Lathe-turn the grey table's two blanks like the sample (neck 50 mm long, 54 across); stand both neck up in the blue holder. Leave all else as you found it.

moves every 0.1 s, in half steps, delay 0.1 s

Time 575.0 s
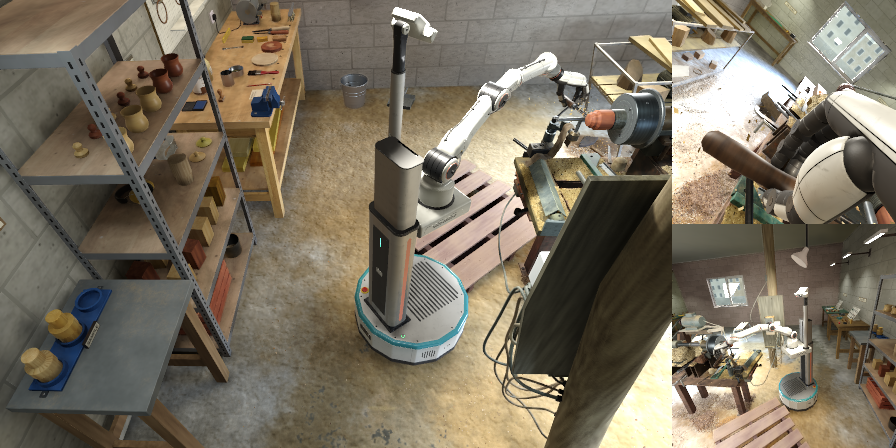C546 R778779711529596495595472511026t521538676i530586678m506585678r483581672l461583655e650723636

hold
hold
hold
hold
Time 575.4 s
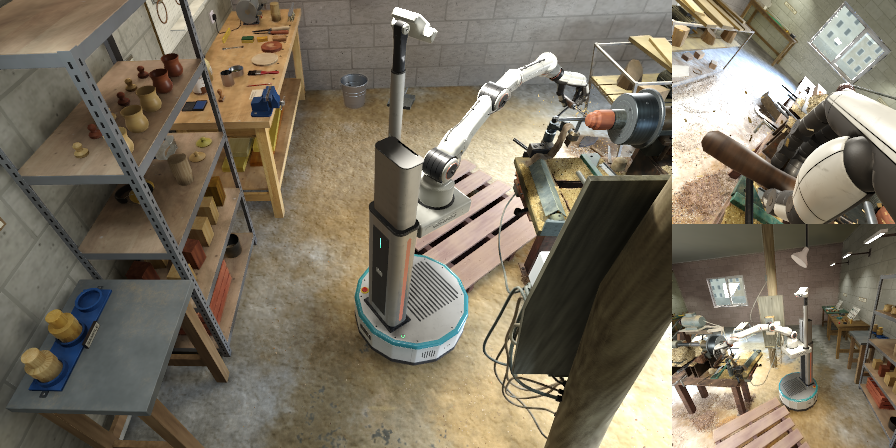C546 R778779711529596495595472511026t521538676i530586678m506584678r483581672l461583655e650723636

hold
hold
hold
hold
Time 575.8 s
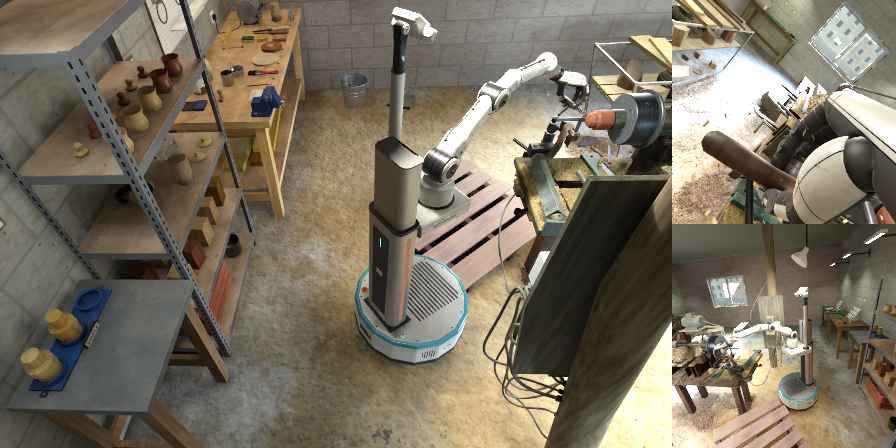C546 R778779711529596495595472511026t521538676i530586678m506584678r483581672l461583655e650723636

hold
hold
hold
hold
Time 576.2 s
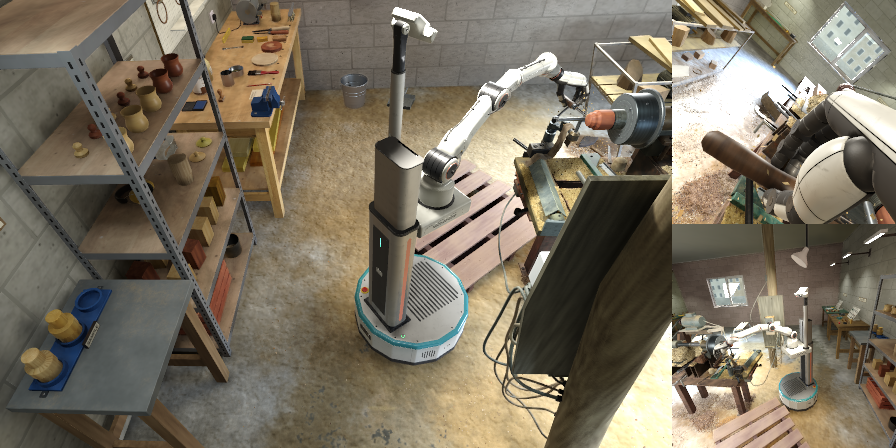C546 R778779711529596495595472511026t521538676i530586678m506584678r483581672l461583655e650723636

hold
hold
hold
hold
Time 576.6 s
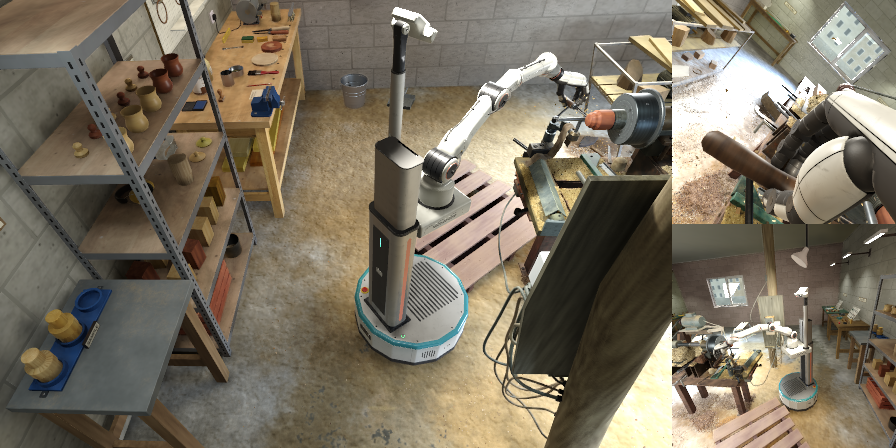C546 R778779711529596495595472511026t521538676i530586678m506584678r483581672l461583655e650723636

R502498486i499486495m501488494r500498499
hold
hold
hold
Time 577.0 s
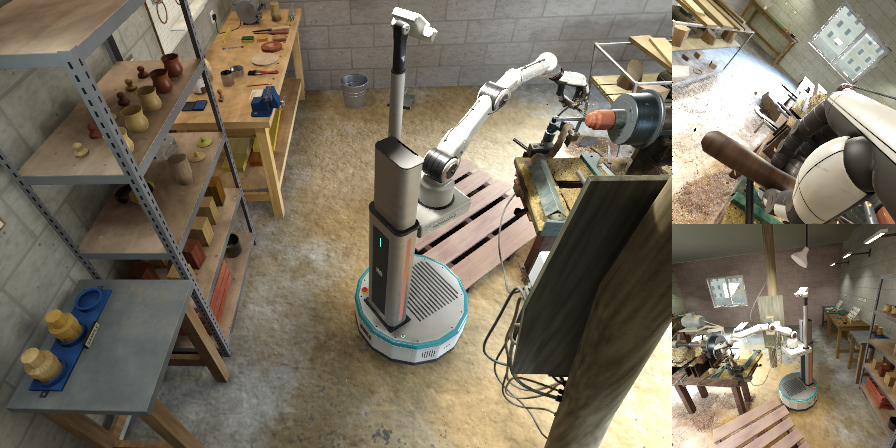C546 R778779711529596495595472511026t521538676i530586678m506584678r482581672l461583655e650723636

hold
hold
hold
hold
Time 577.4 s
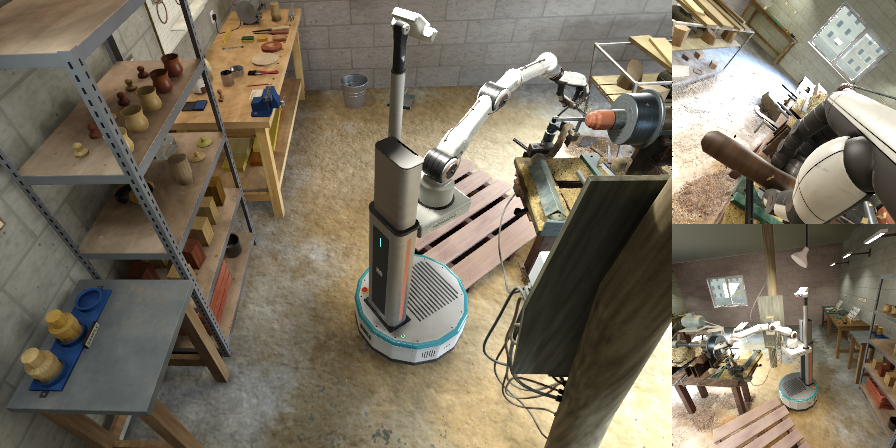C546 R778779711529596495595472511026t521538676i530586678m506585678r482581672l461583655e650723636

hold
hold
hold
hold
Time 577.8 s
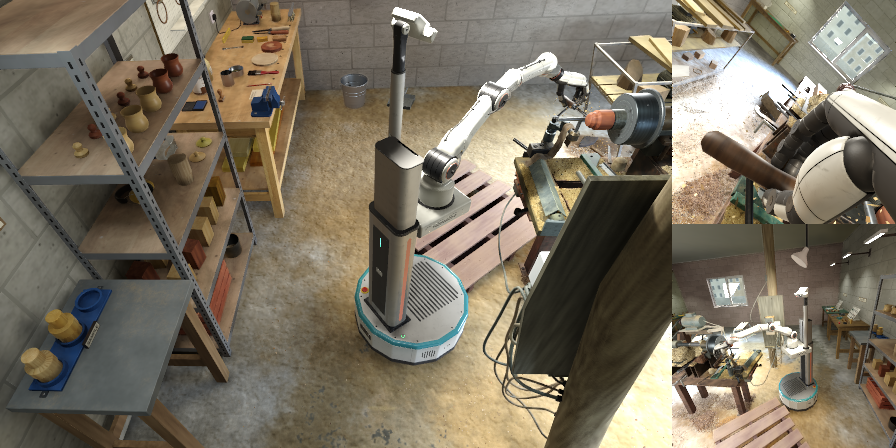C546 R778779711529596495595472511026t521538676i530586678m506585678r482581672l461583655e650723636

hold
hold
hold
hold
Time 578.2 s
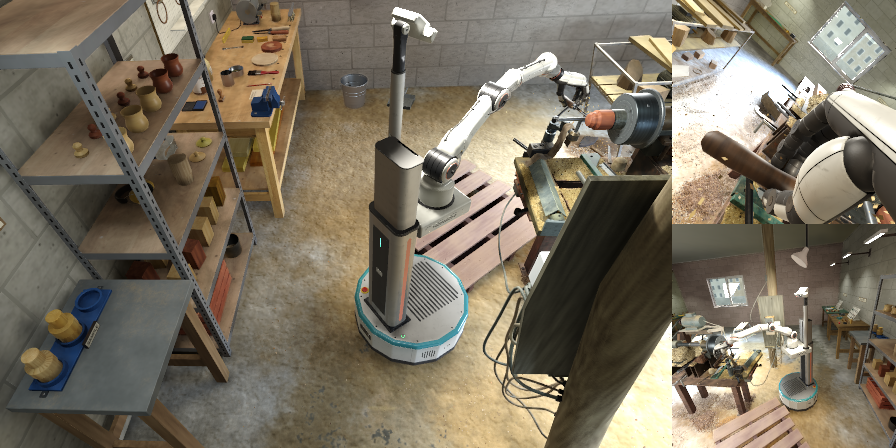C546 R778779711529596495595472511026t521538676i530586678m506585678r482581672l461583655e650723636

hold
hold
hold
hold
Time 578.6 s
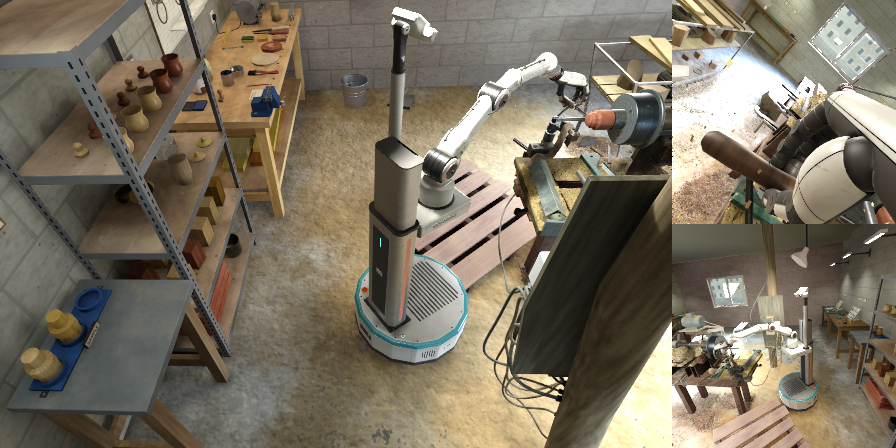C546 R778779711529596495595472511026t521538676i530586678m506585678r482581672l461583655e650723636

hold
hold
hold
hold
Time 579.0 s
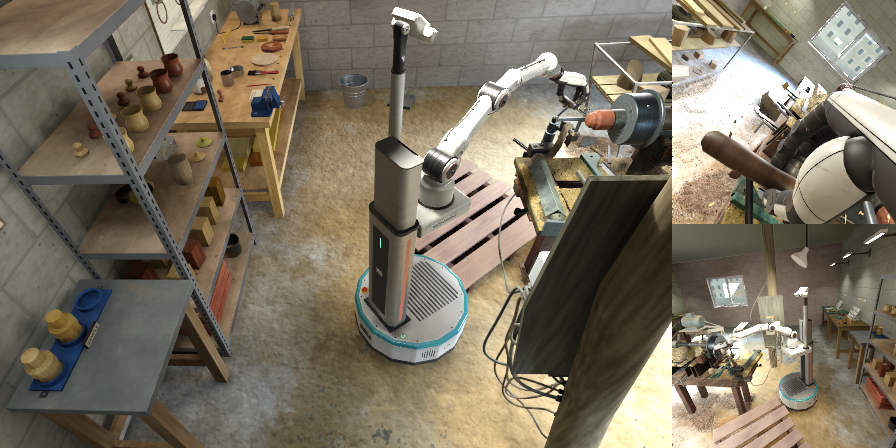C546 R778779711529596495595472511026t521538676i530586678m506585678r482581672l461583655e650723636

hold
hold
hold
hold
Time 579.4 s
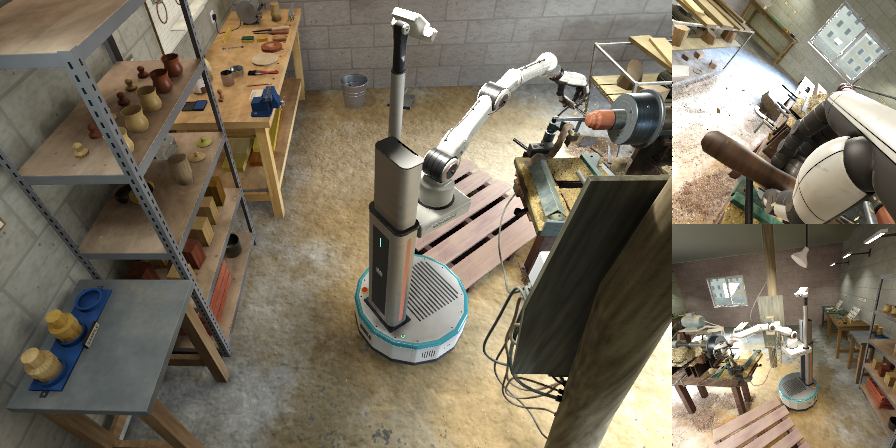C546 R778779710529596495595472511026t521538676i530586678m506584678r482581672l461583655e650723636

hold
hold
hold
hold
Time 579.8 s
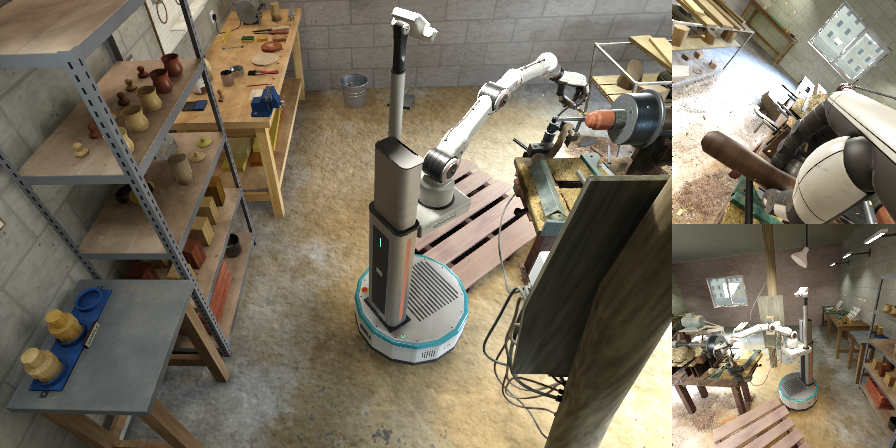C546 R778779710529596495595472511026t521538676i530586678m506584678r482581672l461583655e650723636

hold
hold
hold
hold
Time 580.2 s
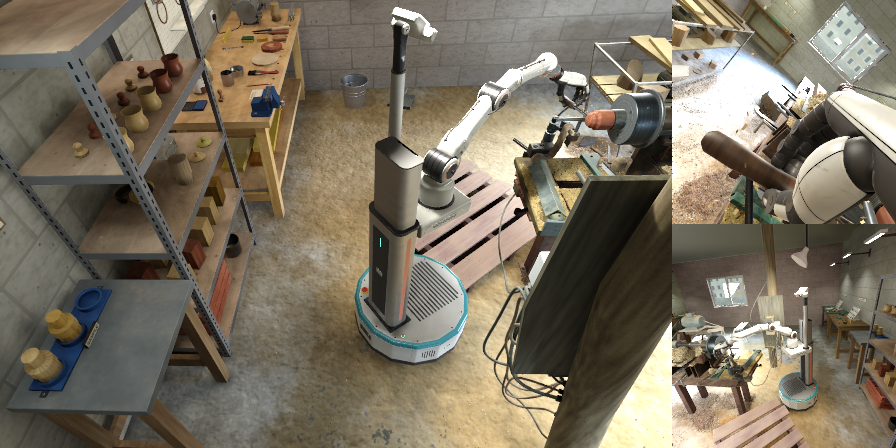C546 R778779710529596495595472511026t521538676i530586678m506584678r482581672l461583655e650723636

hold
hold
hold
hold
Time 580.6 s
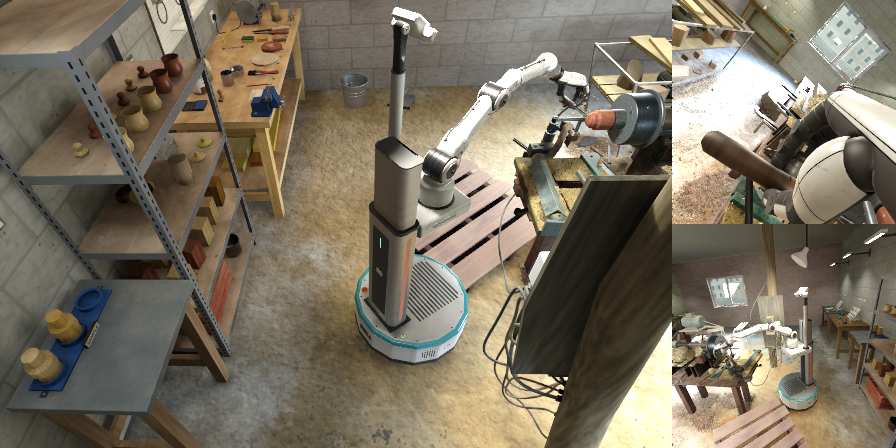C546 R778779710529596495595472511026t521538676i530586678m506584678r482581672l461583655e650723636

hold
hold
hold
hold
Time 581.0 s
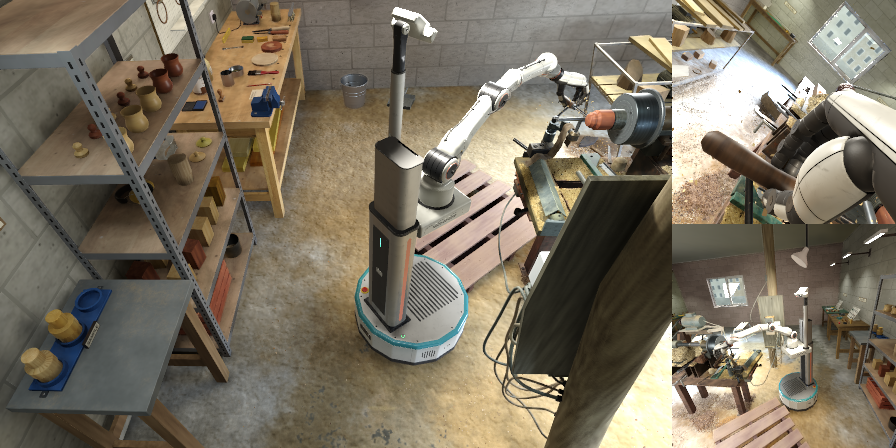C546 R778779710529595495595472511026t521538676i530586678m506584677r482581672l461583655e650723636

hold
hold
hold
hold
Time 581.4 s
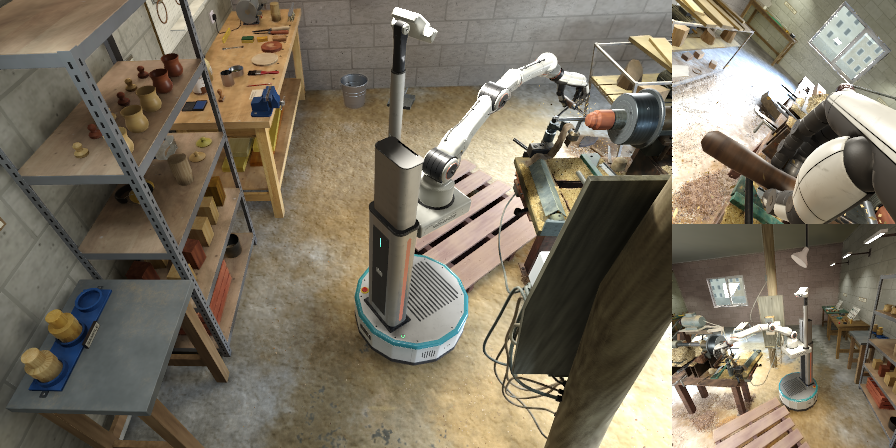C546 R778779710529595495595471511026t521538676i530586678m506584677r482581672l461583655e650723636

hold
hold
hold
R502498486
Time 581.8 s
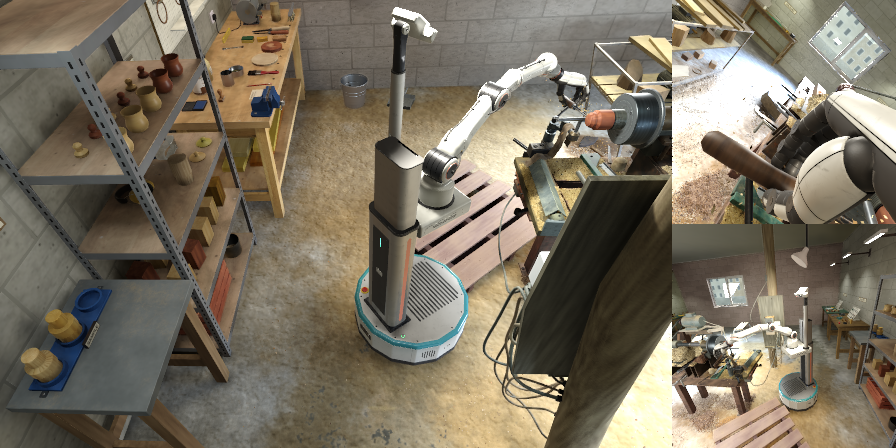C546 R778779710529595495595471511026t521538676i530586678m506584677r482581672l461583655e650723636

hold
hold
Rt495528492m500489495r500499500
hold
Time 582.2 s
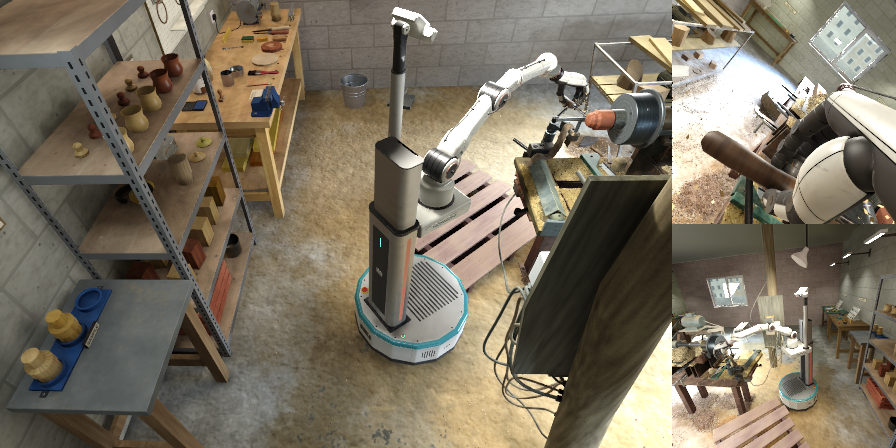C546 R778779710529595495595471511026t521538677i530586678m506584677r482581672l461583655e650723636

hold
hold
hold
hold
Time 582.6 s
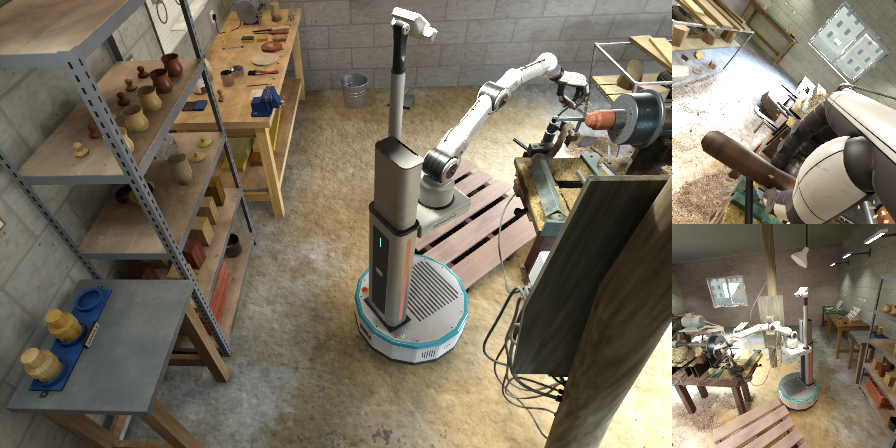C546 R778779710529595495595471511026t521538677i530586678m506585678r482581672l461583655e650723636

hold
hold
hold
hold
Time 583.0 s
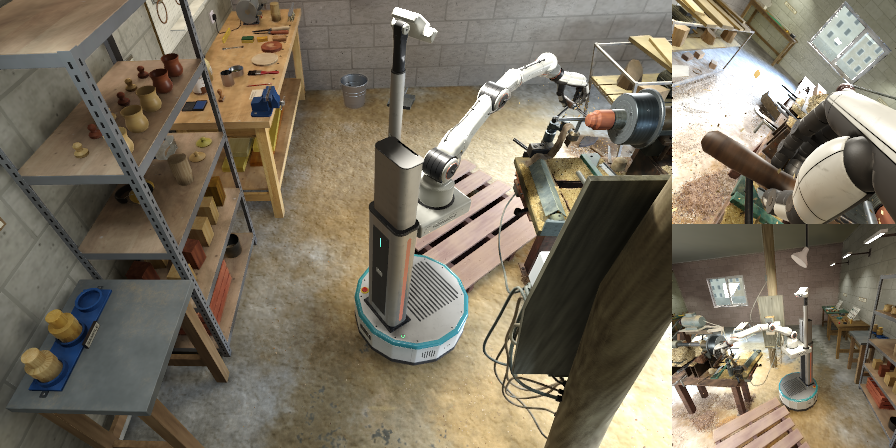C546 R778779710529595495595472511026t521538677i530586678m506585678r482581672l461583655e650723636

hold
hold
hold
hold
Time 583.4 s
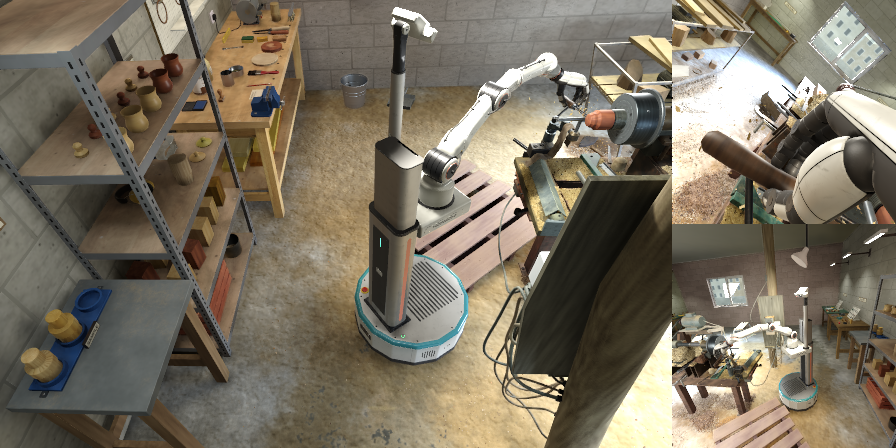C546 R778779710529595495595472511026t521538677i530586678m506585678r482581672l461583655e650723636

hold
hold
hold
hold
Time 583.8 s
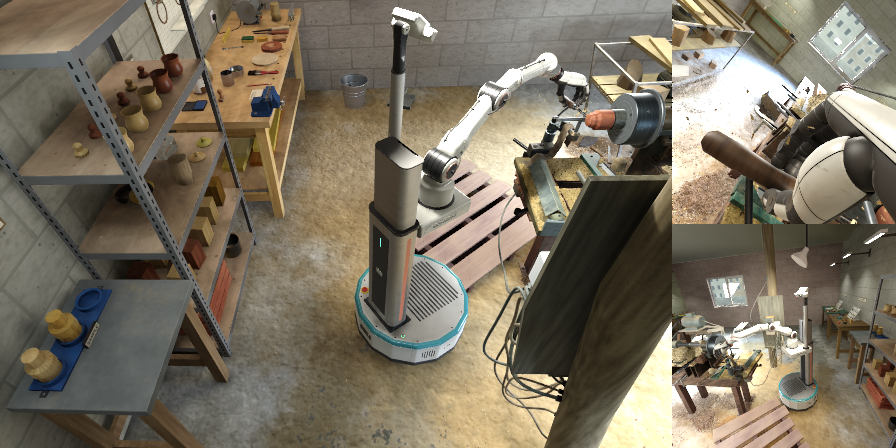C546 R778779710529596495595472511026t521538677i530586678m506585678r482581672l461583655e650723636

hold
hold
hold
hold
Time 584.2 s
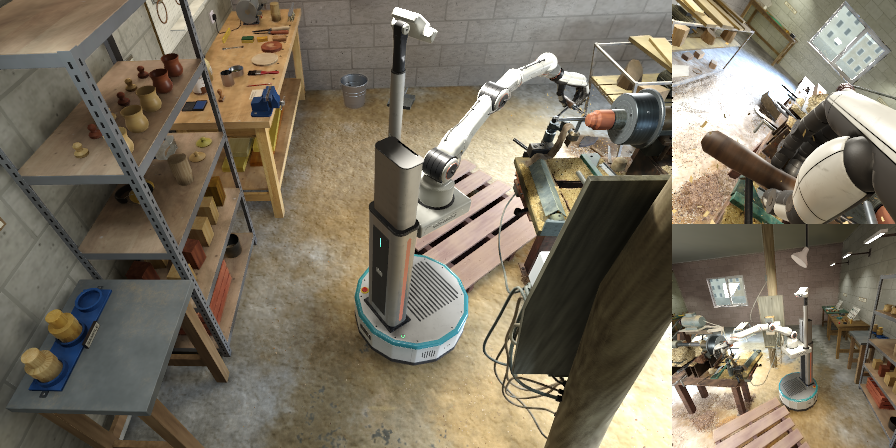C546 R778779710529596495595472511026t521538677i530586678m506585678r482581672l461583655e650723636

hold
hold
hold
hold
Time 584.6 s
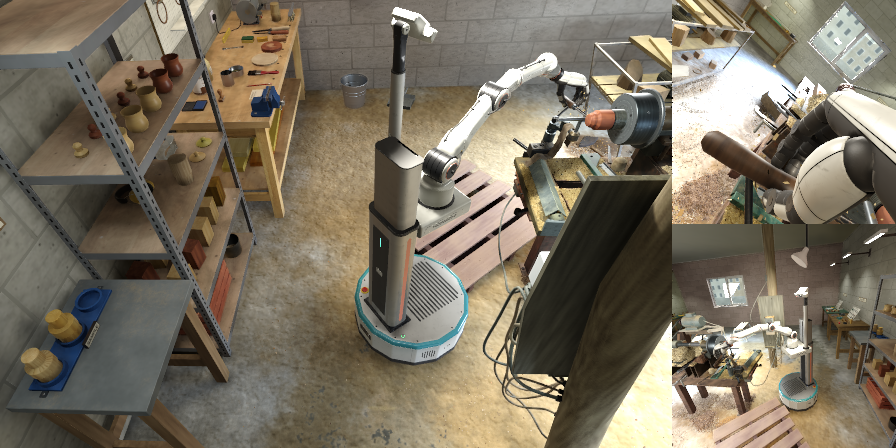C546 R778779710529595495595472511026t521538677i530586678m506585678r482581672l461583655e650723636

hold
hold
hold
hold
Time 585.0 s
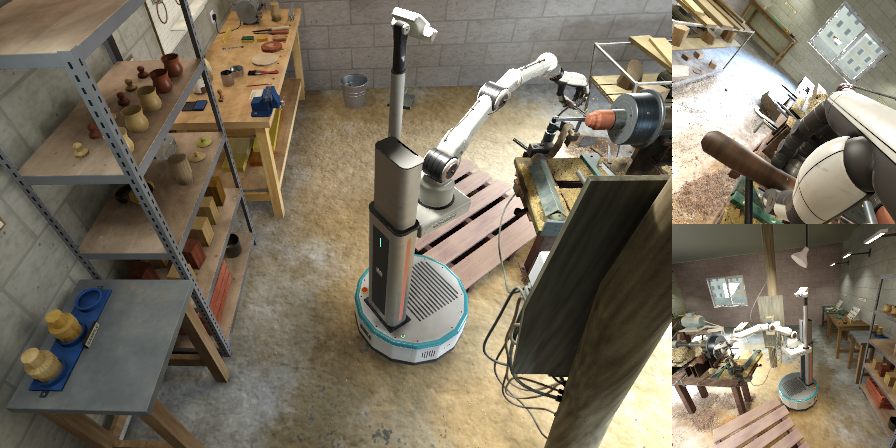C546 R778779710529595495595472511026t521538677i530586678m506585678r482581672l461583655e650723636

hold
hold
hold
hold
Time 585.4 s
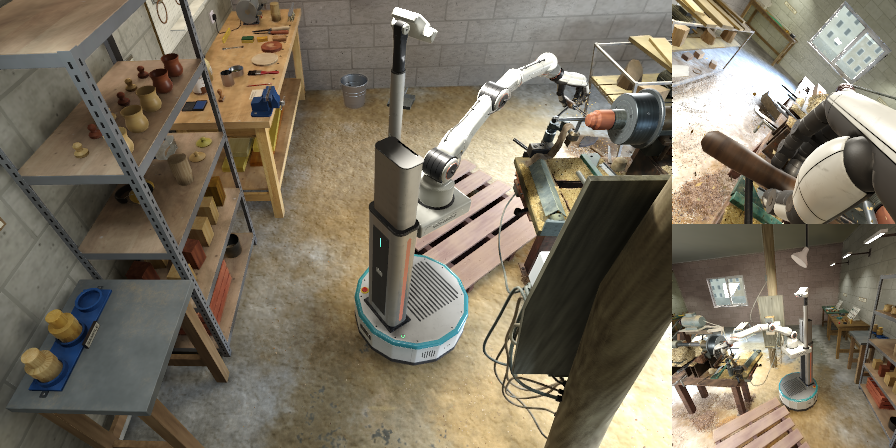C546 R778779710529595495595472511026t521538677i530586678m506585678r482581672l461583655e650723636

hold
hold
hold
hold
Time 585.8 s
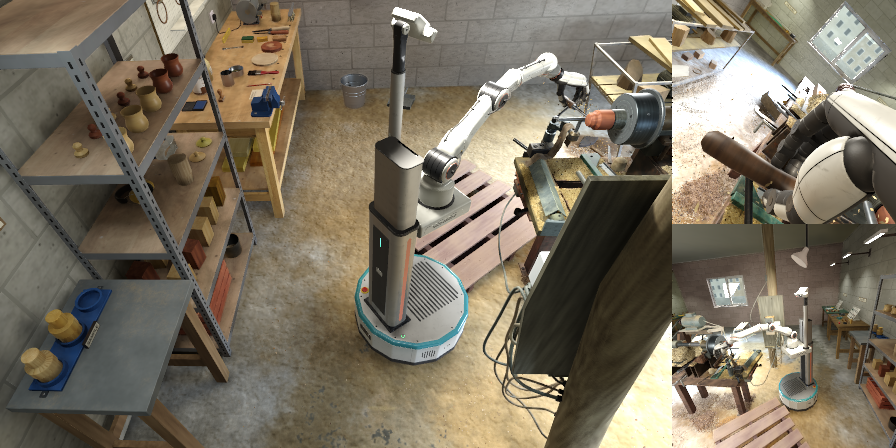C546 R778779710529595495595472511026t521538677i530586678m506585678r482581672l461583655e650723636

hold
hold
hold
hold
